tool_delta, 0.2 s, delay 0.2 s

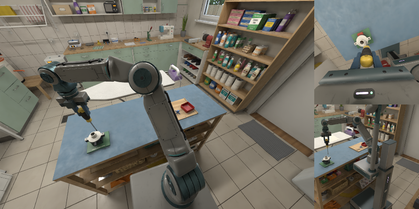R -382 413 361, 1 100 -2, 99 0 11, 31. Base. Head -18 44. Camera 707, 0 70 72, 100 0 0

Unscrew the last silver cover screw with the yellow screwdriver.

R497484500500500596490 B500500500
